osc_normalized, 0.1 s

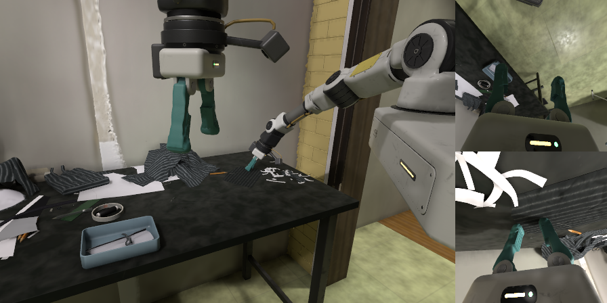R 496 -576 17, 49 -3 -87, 6 100 0, 26. L 400 154 331, 0 0 -100, 0 100 0, 72. Camera 270 434 405, 29 -91 -30, -95 -31 2

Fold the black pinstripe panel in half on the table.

[-0.005, 0.002, 0.000, 0.000, 0.000, 0.000, 0.54, 0.000, 0.000, 0.000, 0.000, 0.000, 0.000, -1.00]
